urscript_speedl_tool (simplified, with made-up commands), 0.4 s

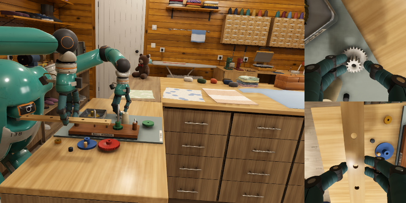R -250 264 652, 0 100 0, 2 0 100, 25, tips 0 -20 145, 12 21 146, -12 21 146. L -133 377 1074, 1 100 0, 60 -1 80, 30, tips 0 24 146, 12 -23 147, -12 -23 147. Base. Camera 1298, 2 28 96, 100 -6 0

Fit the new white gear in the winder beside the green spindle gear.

right: speedl(in_tool([0.000, 0.000, 0.000, 0.00, 0.00, 0.00]), a=5)
right: rq_move(235)
right: set_thumb([0.000, 0.000, 0.000])
right: set_index([0.000, 0.000, 0.000])
right: set_middle([0.000, 0.000, 0.000])
left: speedl(in_tool([0.001, 0.000, 0.005, 0.00, 0.00, 0.00]), a=5)
left: rq_move(215)
left: set_thumb([0.000, -0.012, 0.002])
left: set_index([0.000, 0.013, 0.002])
left: set_middle([0.000, 0.013, 0.000])
set_base([0.000, 0.000, 0.000])
